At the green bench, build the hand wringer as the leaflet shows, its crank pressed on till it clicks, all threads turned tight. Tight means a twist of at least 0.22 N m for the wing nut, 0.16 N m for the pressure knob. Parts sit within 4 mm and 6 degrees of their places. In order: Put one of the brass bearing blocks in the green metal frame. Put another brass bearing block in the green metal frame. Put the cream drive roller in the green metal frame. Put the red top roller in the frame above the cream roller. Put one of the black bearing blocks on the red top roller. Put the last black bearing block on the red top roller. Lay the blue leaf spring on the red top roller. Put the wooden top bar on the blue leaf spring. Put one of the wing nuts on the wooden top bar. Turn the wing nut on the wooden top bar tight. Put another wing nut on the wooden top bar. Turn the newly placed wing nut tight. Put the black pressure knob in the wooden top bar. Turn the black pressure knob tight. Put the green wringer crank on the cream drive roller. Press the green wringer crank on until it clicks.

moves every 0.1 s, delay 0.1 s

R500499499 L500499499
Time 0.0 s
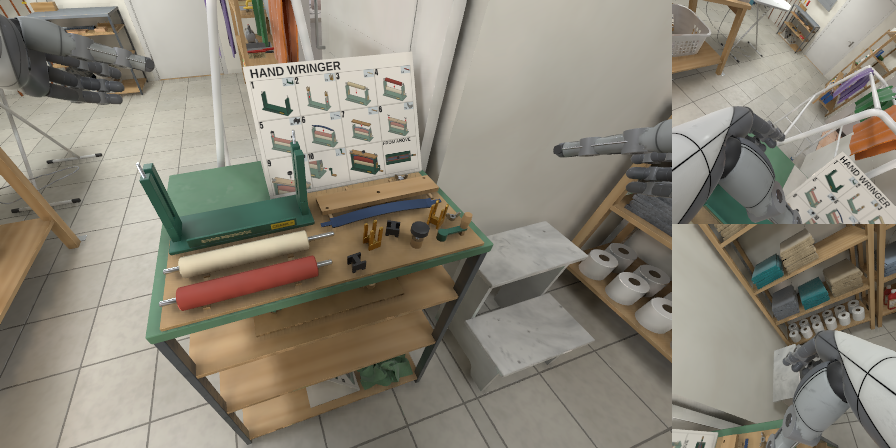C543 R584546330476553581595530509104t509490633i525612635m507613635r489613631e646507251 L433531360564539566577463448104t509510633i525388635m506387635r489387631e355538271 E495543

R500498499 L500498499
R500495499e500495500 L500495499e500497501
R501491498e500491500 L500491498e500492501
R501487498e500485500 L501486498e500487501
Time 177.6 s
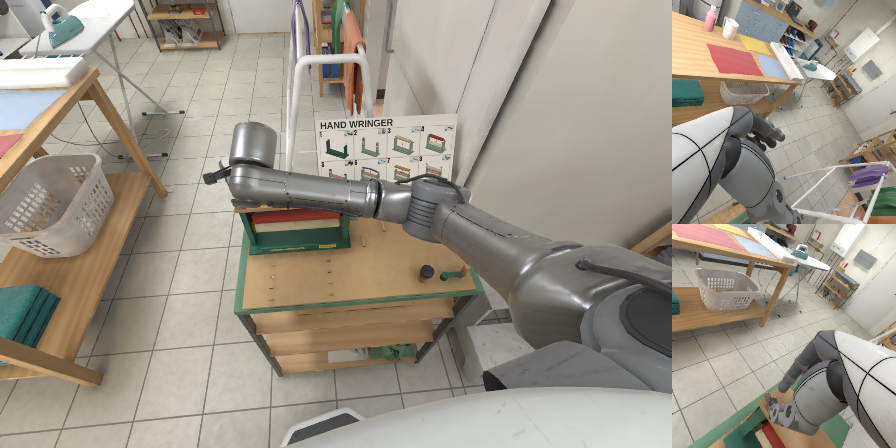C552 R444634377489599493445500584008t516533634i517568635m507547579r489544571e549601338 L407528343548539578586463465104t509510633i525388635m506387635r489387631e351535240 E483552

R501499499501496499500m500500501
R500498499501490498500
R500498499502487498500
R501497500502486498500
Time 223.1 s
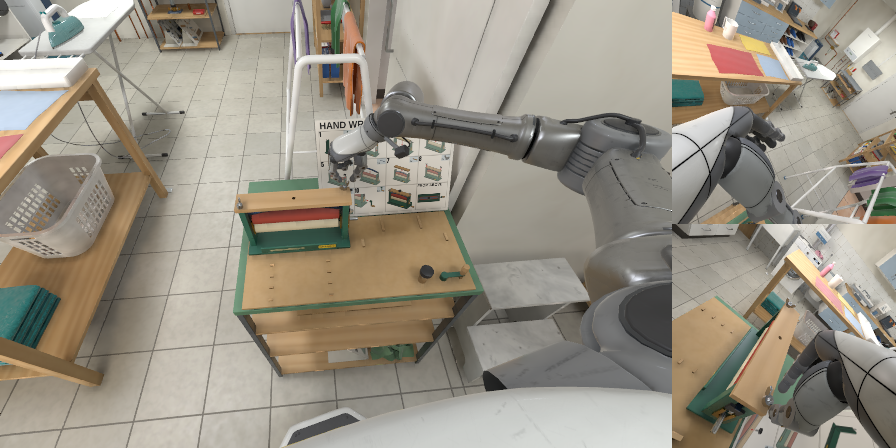C552 R510633393498599516401501486008t516534634i516567636m506547580r489543572e605572338 L407528343548539578586463465104t509510633i525388635m506387635r489387631e351535240 E483552

R504498499511440509500
R504500500509439512500
R503500501507439513500
R502503501504448512500
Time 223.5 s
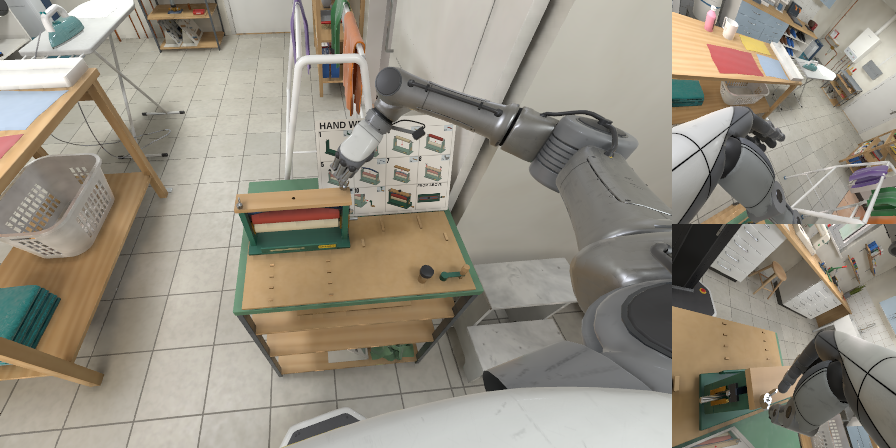C552 R510632393470593520444500417008t516534634i516567636m506547580r489543572e595575342 L407528343548539578586463466104t509510633i525388635m506387635r489387631e350535240 E483552

R501507501502461509500
R500510499500486502500
R499511497500512496500e504504498
R499508496498536490500e529503490
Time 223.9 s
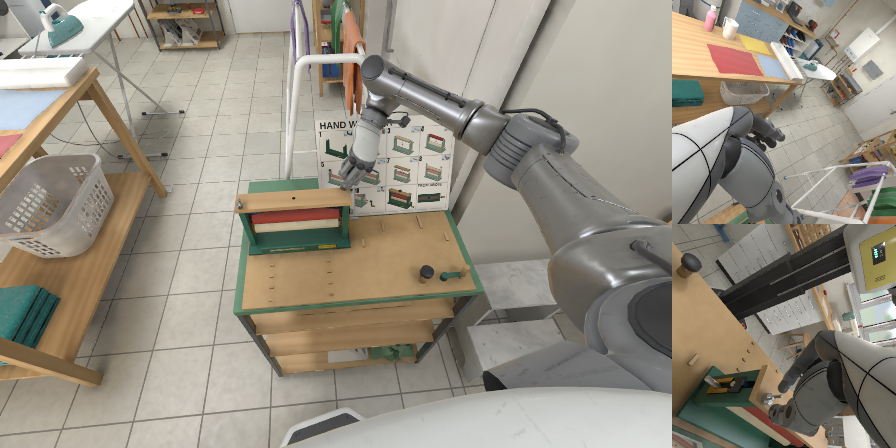C552 R510635393452588503494499400008t516534634i516567636m506547580r489543572e581577346 L407528343548539578586463466104t509510633i525388635m506387635r489387631e351535239 E483552

R499502495496551488500e540500486
R498498496493559488500e539497486
R497498498490561490500e532493488
R496498499488561493500
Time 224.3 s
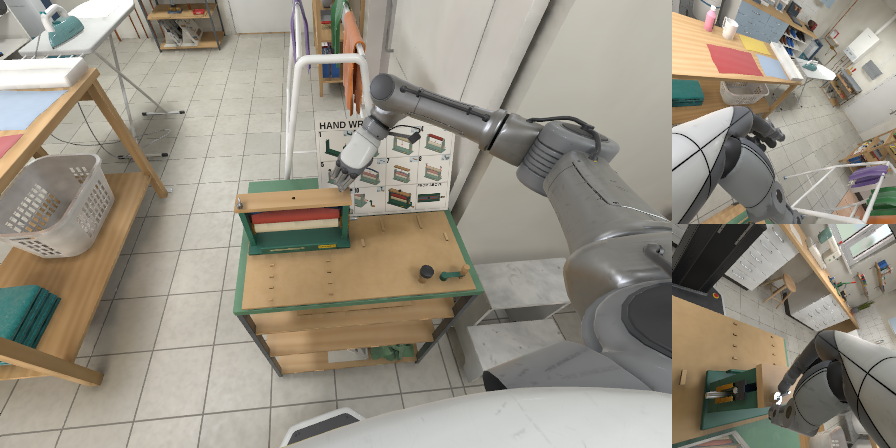C552 R510637393476595521436501423009t516533634i516568636m506547580r489543572e595577342 L407528343548539578586463465104t509510633i525388635m506387635r489387631e350535239 E483552

R496498501487559496500
R497498501487558499500
R499498502487558501500
R501499502487559504500
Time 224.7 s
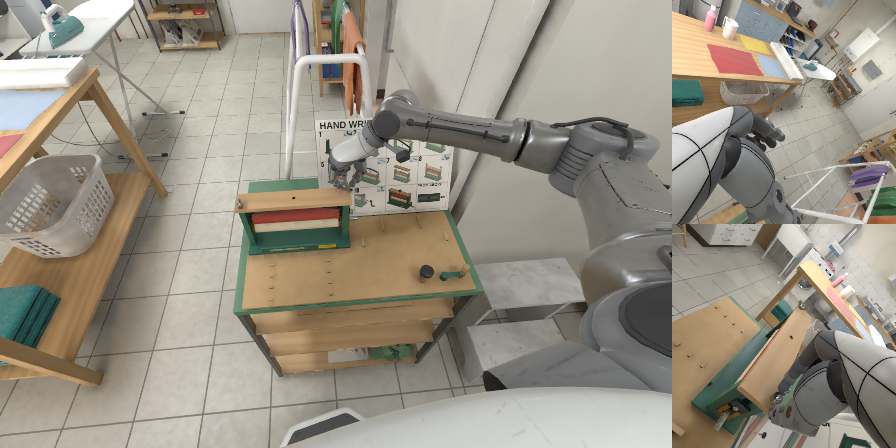C552 R510637393501600509400501507008t516533634i516567636m506547580r489543572e605575337 L407528343548539578586463465104t509510633i525388635m506387635r489387631e351535240 E483552

R502499502488560507500
R503500501489561510500
R503500500491561512500
R504500499494561513500
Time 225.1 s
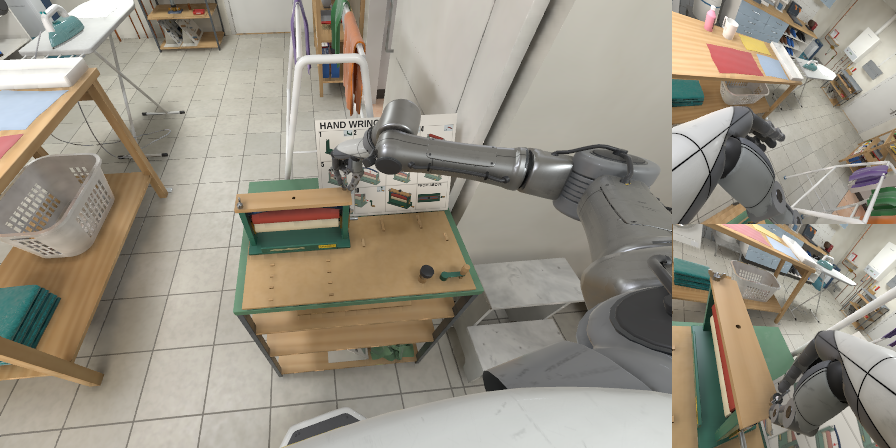C552 R510637393491599492438501579008t516533634i516567636m506547580r489543572e607589330 L407528343548539578586463465104t509510633i525388635m506387635r489387631e351535240 E483552

R504501498497561514500i500500499
R504501497500554513500
R503501496501543510500i500501500
R502501497501527506500
